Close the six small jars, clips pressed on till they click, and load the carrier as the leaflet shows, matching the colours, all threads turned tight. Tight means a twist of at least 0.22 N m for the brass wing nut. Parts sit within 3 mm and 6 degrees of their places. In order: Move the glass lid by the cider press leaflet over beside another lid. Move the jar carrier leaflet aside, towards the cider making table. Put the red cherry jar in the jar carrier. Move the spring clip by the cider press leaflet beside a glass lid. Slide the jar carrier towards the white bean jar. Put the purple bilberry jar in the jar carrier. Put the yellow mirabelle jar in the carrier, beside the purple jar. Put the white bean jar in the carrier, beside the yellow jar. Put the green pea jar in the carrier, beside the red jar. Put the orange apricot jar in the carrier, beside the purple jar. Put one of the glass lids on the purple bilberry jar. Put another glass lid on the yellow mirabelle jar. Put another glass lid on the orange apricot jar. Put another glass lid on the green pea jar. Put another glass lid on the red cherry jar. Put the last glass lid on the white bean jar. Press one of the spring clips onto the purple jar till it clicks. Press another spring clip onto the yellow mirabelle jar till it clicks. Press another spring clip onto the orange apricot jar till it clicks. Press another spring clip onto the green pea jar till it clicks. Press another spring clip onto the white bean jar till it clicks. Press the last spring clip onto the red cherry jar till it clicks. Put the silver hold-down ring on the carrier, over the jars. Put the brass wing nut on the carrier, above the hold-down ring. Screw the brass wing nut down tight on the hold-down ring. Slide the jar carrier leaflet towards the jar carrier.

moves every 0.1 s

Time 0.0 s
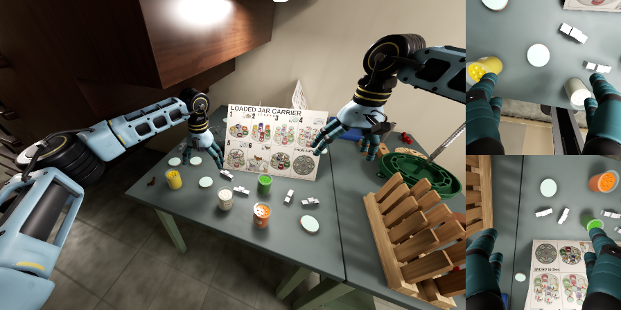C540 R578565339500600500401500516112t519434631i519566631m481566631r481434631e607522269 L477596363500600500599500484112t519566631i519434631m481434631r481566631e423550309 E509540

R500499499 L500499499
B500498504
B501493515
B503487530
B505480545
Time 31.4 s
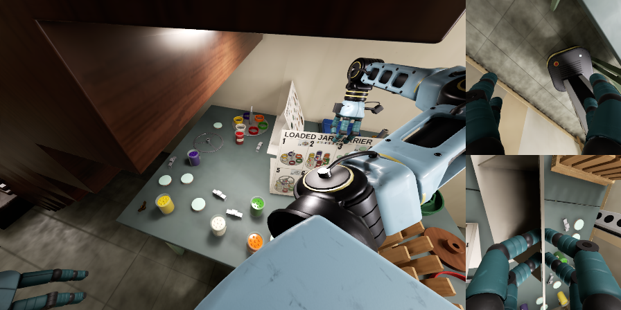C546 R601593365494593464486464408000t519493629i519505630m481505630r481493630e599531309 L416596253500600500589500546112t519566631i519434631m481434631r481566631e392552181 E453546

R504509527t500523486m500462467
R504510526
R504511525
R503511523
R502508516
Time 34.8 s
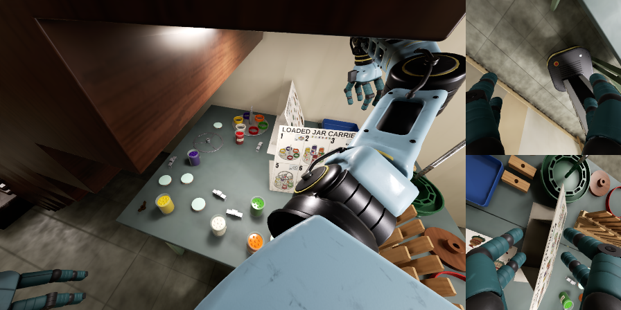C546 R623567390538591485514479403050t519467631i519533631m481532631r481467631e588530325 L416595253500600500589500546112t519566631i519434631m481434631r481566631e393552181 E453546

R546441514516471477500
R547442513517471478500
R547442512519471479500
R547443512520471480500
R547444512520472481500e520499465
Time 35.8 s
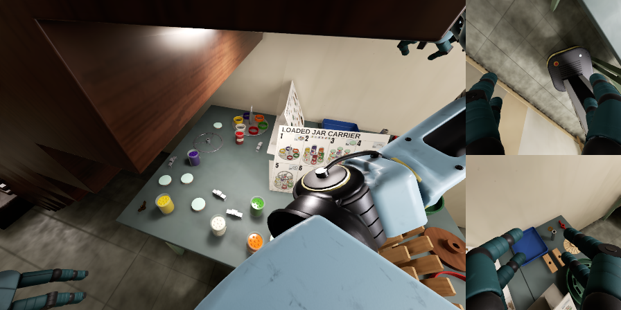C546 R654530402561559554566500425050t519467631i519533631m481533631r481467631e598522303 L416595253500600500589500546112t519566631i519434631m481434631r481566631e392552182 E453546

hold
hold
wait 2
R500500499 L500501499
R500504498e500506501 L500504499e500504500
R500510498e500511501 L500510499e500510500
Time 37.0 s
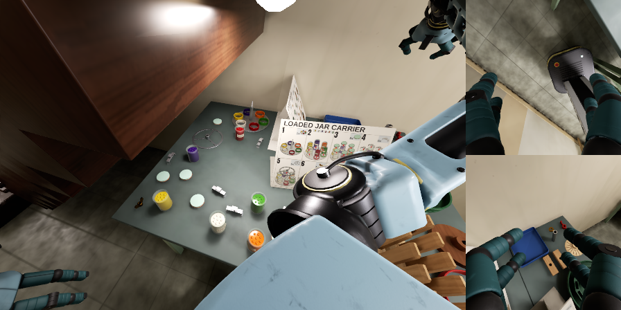C546 R655530402561557555567500426050t519467631i519533631m481533631r481467631e599523302 L416597253500600500589500546112t519566631i519434631m481434631r481566631e392552182 E453546

R500530499e501528499 L500530499e500528500
R500526498e500526500 L500526499e500526500
R500525498e500526500 L500526498e500526500
R500525498e500526500 L500525498e500526500
R500524498e500526500 L500525498e500526500
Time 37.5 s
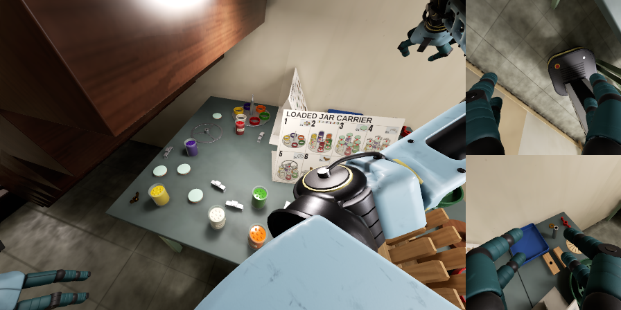C546 R655531402561557555567500426050t519467631i519533631m481533631r481467631e599524302 L416598253500600500589500546112t519566631i519434631m481434631r481566631e392553181 E453546

R500524498e500526500 L500525499e500526501
R500524498e499526501 L500525499e500526501
R500526498e499528501 L500527499e500527501
R500527499e499529501 L500528499e500529500
R500528499e500529500 L500528499e500529500
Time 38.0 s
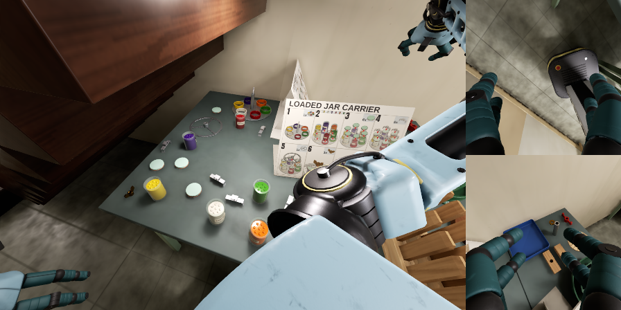C546 R655531402561557555567500426050t519467631i519533631m481533631r481467631e599523302 L416597253500600500589500546112t519566631i519434631m481434631r481566631e392553182 E453546

R500526499e500527500 L500527499e500527500
R500526498e500526500 L500526499e500526500
R500526498e500527500 L500527498e500527500
R500525498e500528500 L500526498e500527500
R500525498e500527501 L500526498e500527500
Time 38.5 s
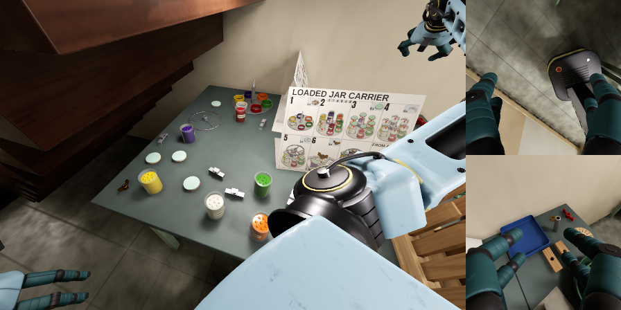C546 R655531402561557555567500426050t519467631i519533631m481533631r481467631e599523302 L416597253500600500589500546112t519566631i519434631m481434631r481566631e392553182 E453546

R500525498e500527500 L500526499e500527501
R500526498e500527500 L500526499e500527501
R500523498e499526501 L500524499e500526501
R500518499e498524503 L500519499e500523501
R500512499e498517503 L500513499e500516501
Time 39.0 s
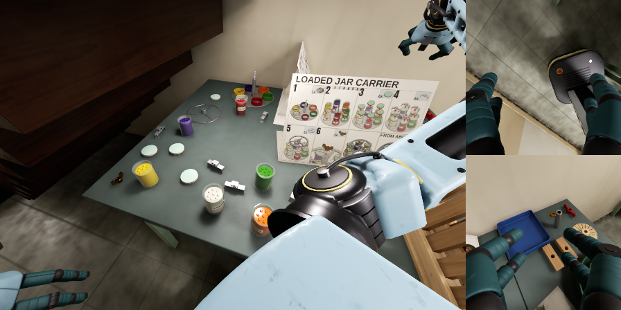C546 R655530402561557555567500426050t519467631i519533631m481533631r481467631e599523302 L416596253500600500589500546112t519566631i519434631m481434631r481566631e392553182 E453546

hold
hold
hold
hold
B503500501
B512501507
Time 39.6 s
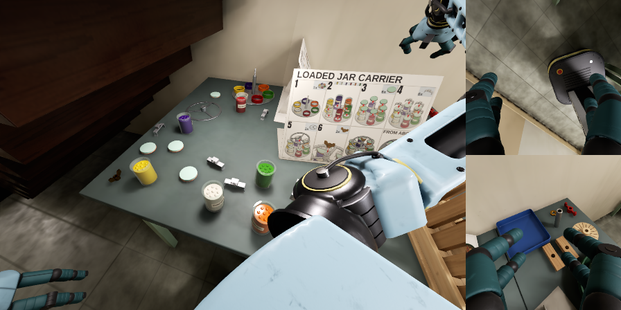C546 R655529402561557555567500426050t519467631i519533631m481533631r481467631e598523303 L416595254500600500589500546112t519566631i519434631m481434631r481566631e392552182 E453546

B525502514
R496499501500500500500 B538504522
B549505527
B556506531
B558507533
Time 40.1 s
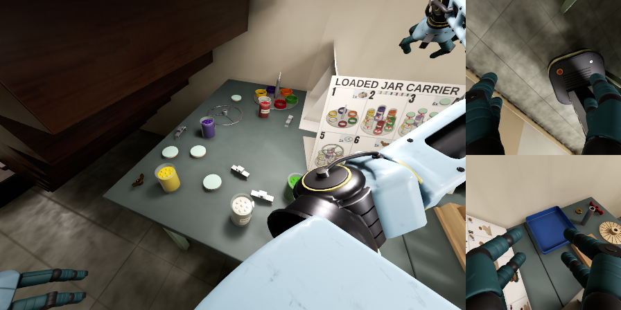C546 R655529402561557555567500426050t519467631i519533631m481533631r481467631e598523303 L416596253500600500589500546112t519566631i519434631m481434631r481566631e392552182 E453546

B557507532
B551505529
B542504524
B530503518
B517502509
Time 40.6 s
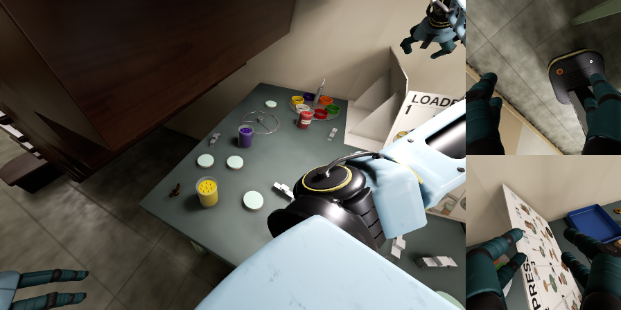C546 R655529401561557555567500426050t519467631i519533631m481533631r481467631e600523302 L417596253500600500589500546112t519566631i519434631m481434631r481566631e393552181 E453546

hold
hold
hold
hold
hold
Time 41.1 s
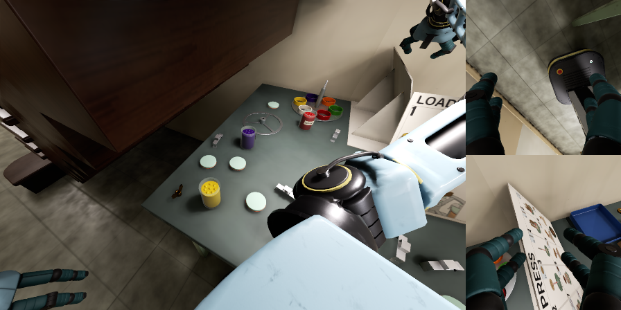C546 R655530402561557555567500426050t519467631i519533631m481533631r481467631e598523303 L416596254500600500589500546112t519566631i519434631m481434631r481566631e392552182 E453546

hold
hold
R500498499
R493493503500499500500
R484488509500497500500
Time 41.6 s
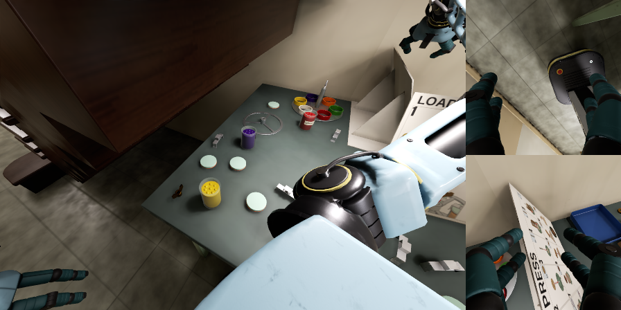C546 R654529402561557555567500426050t519467631i519533631m481533631r481467631e598523303 L416596254500600500589500546112t519566631i519434631m481434631r481566631e392552182 E453546

R468495520500493500500
R454507529500490500500
R443519537500488500500
R438525540500487500500
R437526540501487500500
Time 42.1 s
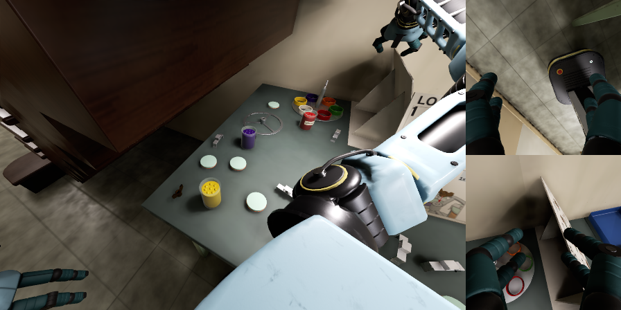C546 R637532414554558562576499435050t519467631i519533631m481533631r481467631e596522307 L416596254500600500589500546112t519566631i519434631m481434631r481566631e392552182 E453546

R437527540501486500500e495512520
R439528539501486500500
R441531538500487501500
R450539532500489501500
R462546524500492501500
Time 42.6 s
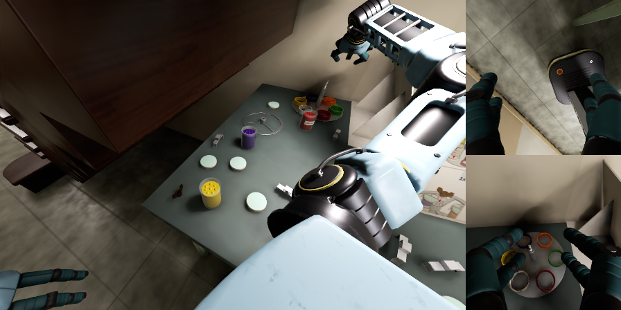C546 R613544430542558570586500449050t519467631i519533631m481533631r481467631e594527316 L416596253500600500589500546112t519566631i519434631m481434631r481566631e392552182 E453546

R477552514501495500500
R488555506501497500500
R495555501
R498554499
R499550498
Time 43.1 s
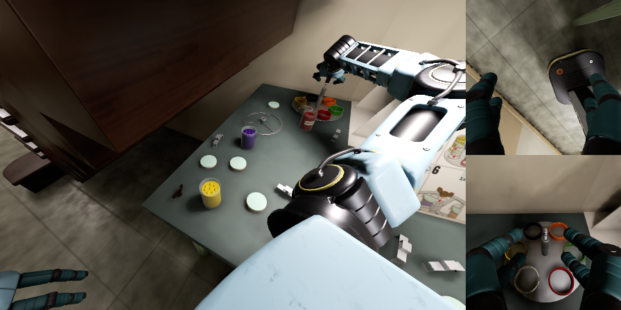C546 R607566434539557572588500452050t519467631i519533631m481533631r481467631e594531318 L416596253500600500589500546112t519566631i519434631m481434631r481566631e392552182 E453546

R500543498
R500528498
R500514498
R500504498
hold
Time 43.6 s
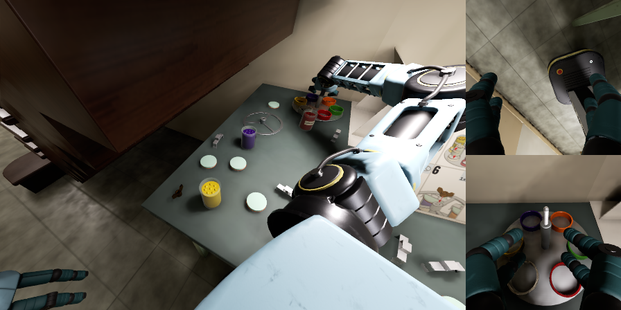C546 R607577434539557572588500453050t519467631i519533631m481533631r481467631e594532319 L416596253500600500589500546112t519566631i519434631m481434631r481566631e392552182 E453546

hold
hold
R506500504t500503500i500495500m500495500r500505500
R512501510t500513498i500481496m500481496r500519496
R515503516t500505499i500493499m500493499r500507499
R515505519t500514496i500480494m500480494r500520494
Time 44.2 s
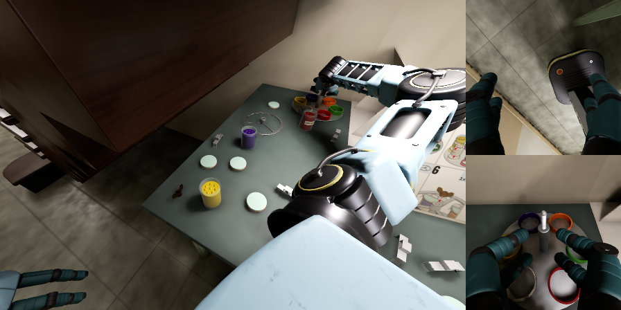C546 R610578436539557572588500453031t519475630i519522629m481521629r481478629e593534321 L416596253500600500589500546112t519566631i519434631m481434631r481566631e392552182 E453546

R513505520t500496501i500507502m500508502r500492502
R513506520t500497502i500504502m500504502r500496502
R512505519t500497502m500507503r500493503
R511506518m500502501r500498501
hold
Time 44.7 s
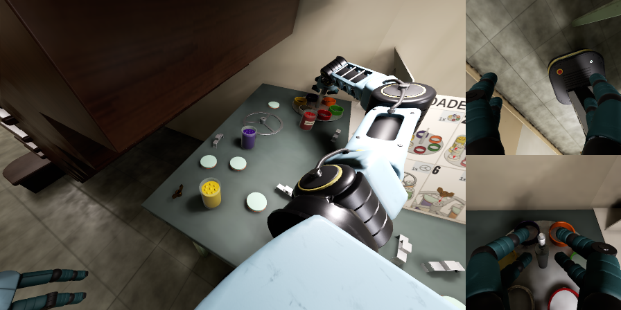C546 R615580445538558572588500453032t519475631i519524631m481524631r481476631e588543328 L416596253500600500589500546112t519566631i519434631m481434631r481566631e392552181 E453546

R504502506
hold
Rt500505500i500496500m500495500r500505500
hold
Rt500505500i500496500m500495500r500505500
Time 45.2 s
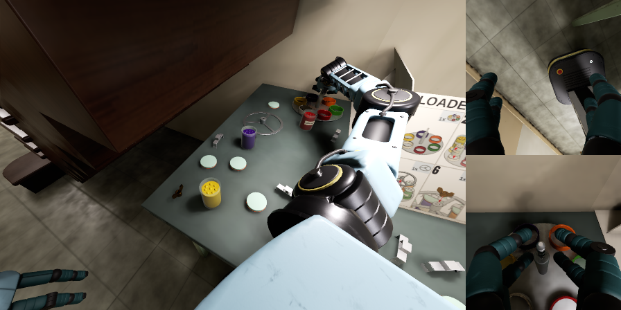C546 R616581446539557572588500453026t519479631i519521631m481521631r481479631e586546330 L416596253500600500589500546112t519566631i519434631m481434631r481566631e392552181 E453546

Rt500505500i500496500m500495500r500505500
Rt500505500i500496500m500495500r500505500
Rt500505500i500496500m500495500r500500501
Rt500505500i500496500m500495500r500499500
Rt500505500i500496500m500497500
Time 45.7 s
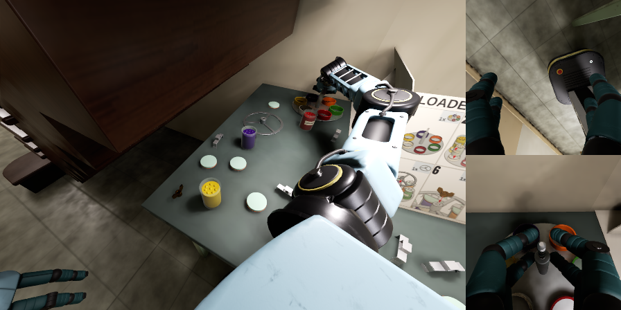C546 R616581446539557572588500453013t519487631i519516631m481515631r481482632e586546330 L416596253500600500589500546112t519566631i519434631m481434631r481566631e392552181 E453546

Rt500505500i500496500m500500499
Rt500505500i500496500
Rt500505500i500496500
Rt500504500i500496500
Rt500503500i500496500m500501500
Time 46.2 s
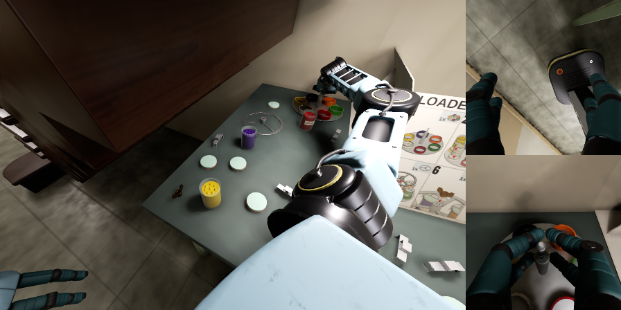C546 R616581446539557572588500453000t519494631i519510631m481515631r481481631e586546330 L416596253500600500589500546112t519566631i519434631m481434631r481566631e392552181 E453546

Ri500496500
Ri500495500
R500494498i500499499r500502499
R500488498t500504498i500495498m500495499r500506498
R500480498t500505498r500506498
R500473498i500495498
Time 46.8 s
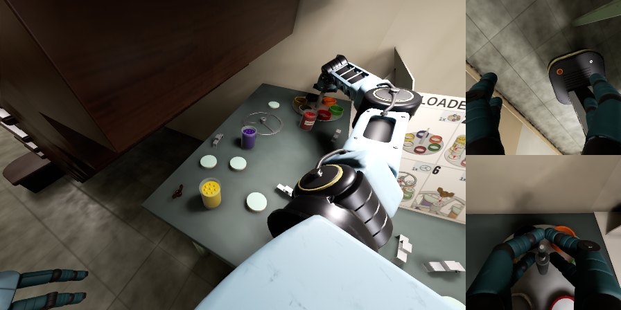C546 R615579446539557572588500453000t519496631i519508631m481514631r481482631e586545330 L416596253500600500589500546112t519566631i519434631m481434631r481566631e392552181 E453546

R500464499
R500457498
R500454498
R501455499t500503498r500502500
R501462499500500500500
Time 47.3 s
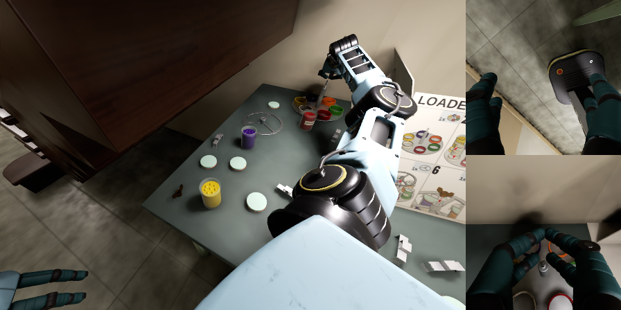C546 R615563447538557572588500453000t519496631i519508631m481511630r481487629e584547332 L416596253500600500589500546112t519566631i519434631m481434631r481566631e392552182 E453546

R501470498
R500481498t500503499
hold
Rt500502499i500496498
hold
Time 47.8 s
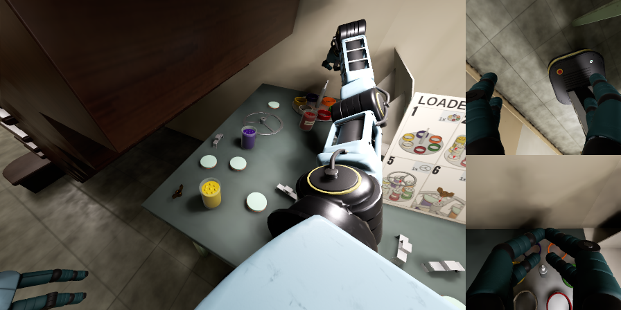C546 R615555446538558572588500453000t519496631i519508631m481511630r481488630e579550336 L416596253500600500589500546112t519566631i519434631m481434631r481566631e393552181 E453546

hold
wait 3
R501498498
hold
hold
hold
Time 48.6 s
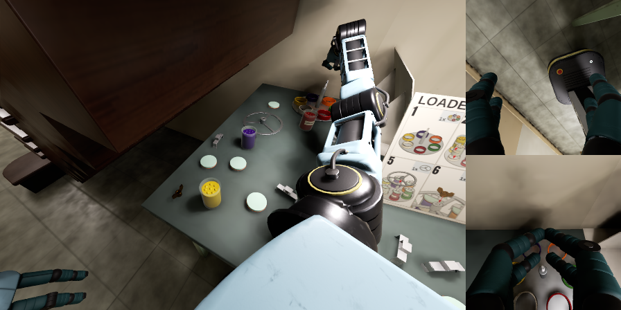C546 R616555446539557572588500453000t519495631i519508631m481511630r481488630e578550337 L416596253500600500589500546112t519566631i519434631m481434631r481566631e392552181 E453546

hold
Rt500501499i500498499
Rt500495500i500503500m500502501r500498501
Rt500489500i500508500m500504501r500497501
Rt500488500i500509500m500505501r500496501
Rr500497501
Rt500497500i500503500
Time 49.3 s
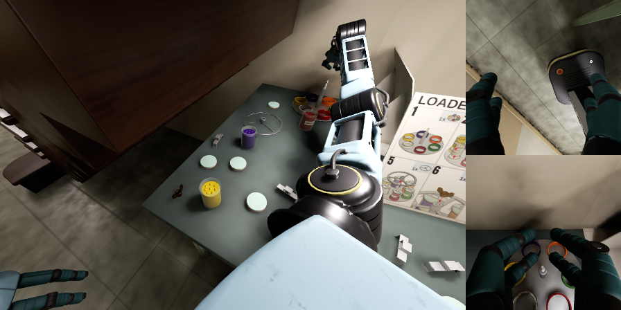C546 R616555446539557572588500453018t519483631i519517631m481515631r481484631e578550337 L416596253500600500589500546112t519566631i519434631m481434631r481566631e392552181 E453546

R500504498t500492500i500509500m500509500r500491500
R500513498
R499522498i500506500
R499528498t500499500i500502500r500497500
R499531497
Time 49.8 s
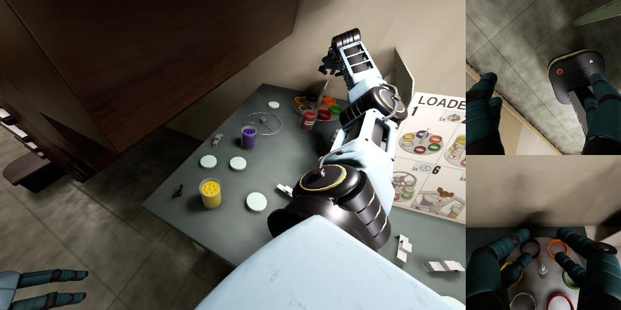C546 R615562447539557572588499453033t519476631i519524631m481524631r481476631e583548333 L416596253500600500589500546112t519566631i519434631m481434631r481566631e392552181 E453546

R499531497
R500530496
R501528496
R501526497
R500525497
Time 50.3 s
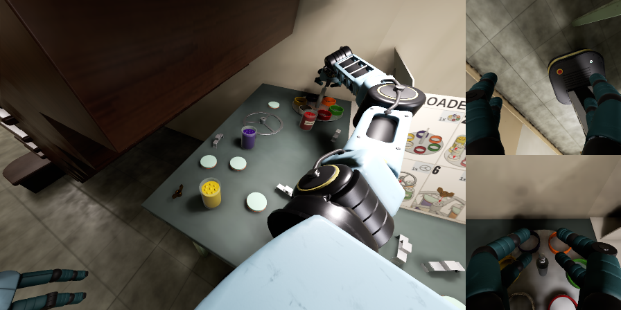C546 R616574446539557572588500453032t519476631i519524631m481524631r481476631e586544330 L416596253500600500589500546112t519566631i519434631m481434631r481566631e392552181 E453546

R500523498
R500522498
R500518498
hold
hold
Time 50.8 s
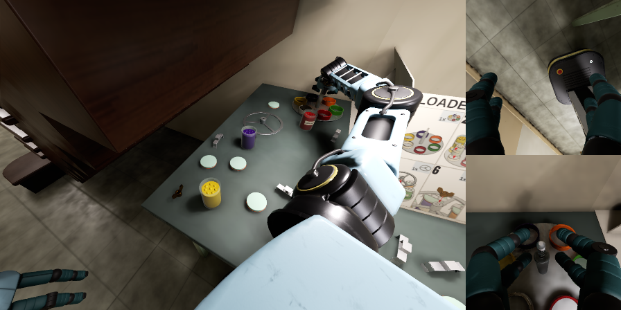C546 R615581446539557572588500453032t519476631i519524631m481524631r481476631e586545330 L416596253500600500589500546112t519566631i519434631m481434631r481566631e392552181 E453546

hold
Rt500504500i500495500m500495500r500504500
hold
Rt500504500r500504500
Rt500504500i500496500m500495500r500504500
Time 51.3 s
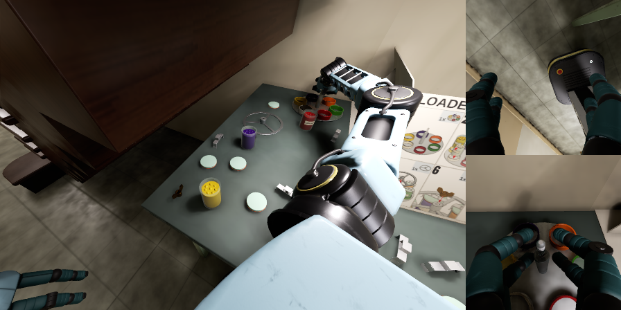C546 R615581446539557572588500453023t519480631i519520631m481519631r481480631e586545330 L416596253500600500589500546112t519566631i519434631m481434631r481566631e392552181 E453546

Rt500504500i500496500m500495500r500504500
Rt500504500i500496500m500495500r500504500
Rt500504500i500496500m500495500r500499500
Rt500504500i500496500m500495500
Rt500504500i500496500m500501500
